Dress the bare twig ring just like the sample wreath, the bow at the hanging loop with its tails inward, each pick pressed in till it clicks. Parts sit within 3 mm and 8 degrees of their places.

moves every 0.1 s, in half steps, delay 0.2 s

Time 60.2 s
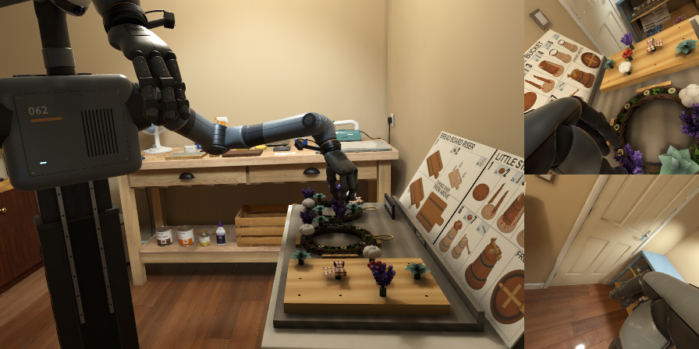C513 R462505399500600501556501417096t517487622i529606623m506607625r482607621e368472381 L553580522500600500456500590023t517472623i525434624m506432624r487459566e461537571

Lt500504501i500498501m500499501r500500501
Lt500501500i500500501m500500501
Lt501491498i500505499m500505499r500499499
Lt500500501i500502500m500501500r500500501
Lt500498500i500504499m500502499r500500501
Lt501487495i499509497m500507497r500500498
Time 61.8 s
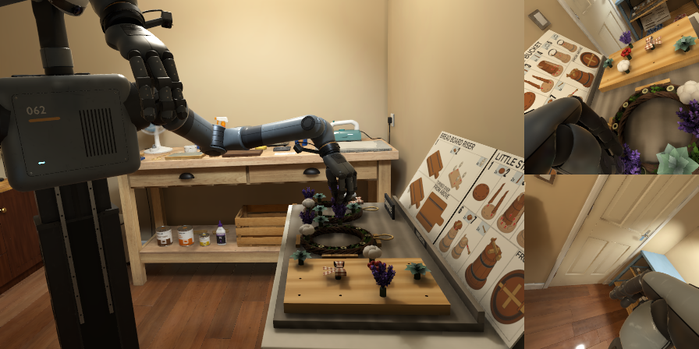C513 R461505399500600501556501417096t517487622i529606623m506607625r482607621e368472381 L553582522502600500457501590000t516461624i524445624m506445624r487460566e461538570

hold
hold
L500508502
L500490498t501491498i500504499
L496474486500504502500t501501500i500496500m500494501
L487464472500508500500t500520502i502482502m500481502r500500502
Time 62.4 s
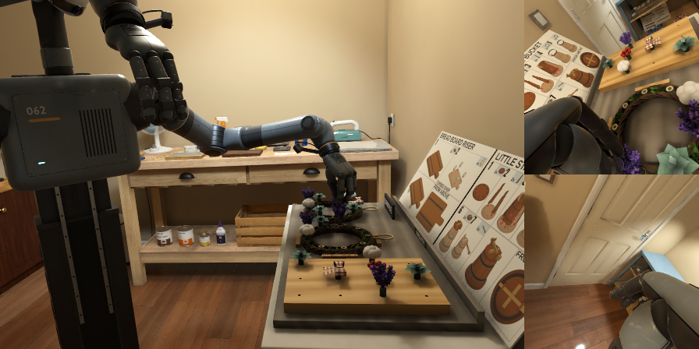C513 R461505399500600501556501417096t517487622i529606623m506607625r482607621e368472381 L553582522500600500456500590000t516460623i524447625m506447624r487460564e461537571

L472468451500514500500t501527501i502474501m500471501
L462480431500520500500t500528500i502474499m500479500r500500502
L455490419500526500500m500486499e510494500
L453496414500528500500
L451498412500530502500
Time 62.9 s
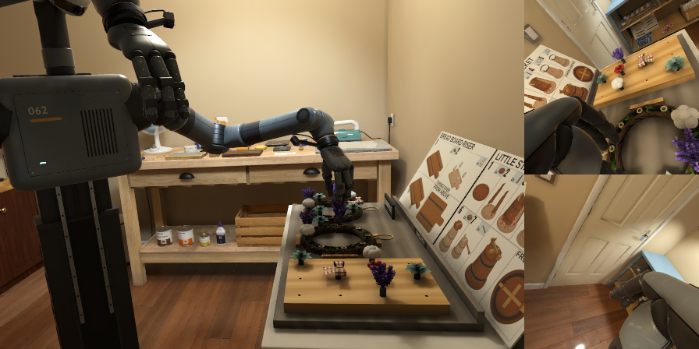C513 R462505399500600501556501417096t517487622i529606623m506607625r482607621e368472382 L546575510500600500468500595049t517486624i527420625m506420625r487460566e462536571

L453498412500532502500
L451500412500532500500m500499500
L451500410500532500500
L451502410498532500500
L453502414498530500500
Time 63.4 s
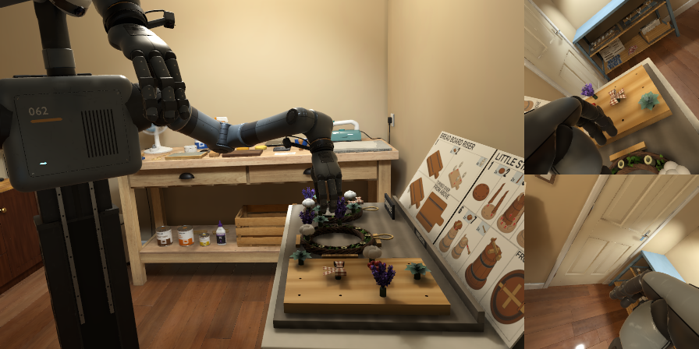C513 R462505399500600501556501417096t517487622i529606623m506607625r482607621e368472382 L533575486500600501497499600059t517491624i527416624m506416624r487460566e470536567

L455504419500526500500
L459506427500520502500
L470506445498514502500
L481508463498510500500
L489506480
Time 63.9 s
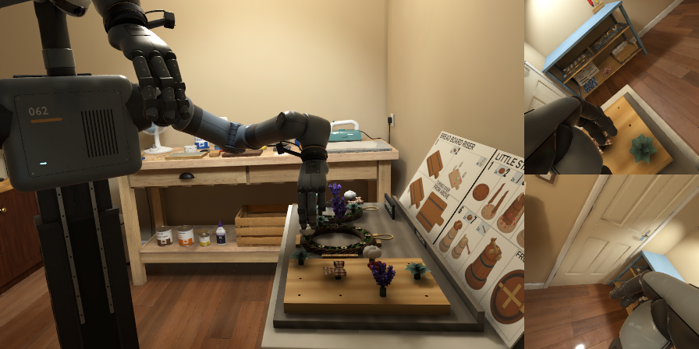C513 R462505399500600501556501417096t517487622i529606623m506607625r482607621e368472382 L521576464500600501521499598059t517491624i527416624m506415624r487460566e479536559

hold
hold
hold
L492518500
L486540500
